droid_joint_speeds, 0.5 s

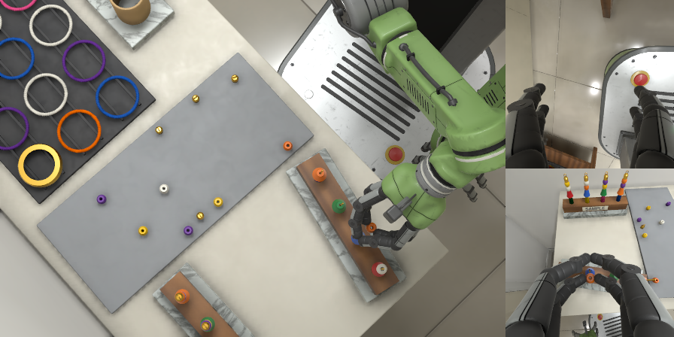R joints -63 -8 63 69 88 137 -84, 424 129 934, 62 -15 -77, -23 -97 0, 0, tips 18 -5 146, 18 8 146, -18 14 147, -18 -13 147. L joints -8 -25 5 59 150 49 -81, 139 240 393, -2 20 -98, 0 -98 -20, 126, tips 18 74 147, 18 -74 147, -18 -74 147, -18 74 147. Torso joints 637. Base. Camera 589 38 2146, -11 -9 -99, -59 81 0

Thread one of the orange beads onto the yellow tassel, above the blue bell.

[0.00, 0.00, -0.01, 0.00, 0.00, 0.00, 0.01, 1.00, 0.000, 0.000, 0.000, 0.000, 0.000, 0.000, 0.000, 0.000, 0.000, 0.000, 0.000, 0.000, 0.00, 0.00, 0.00, 0.00, 0.00, 0.00, 0.00, 0.00, 0.000, 0.000, 0.000, 0.000, 0.000, 0.000, 0.000, 0.000, 0.000, 0.000, 0.000, 0.000, 0.000, 0.000, 0.000, 0.000]
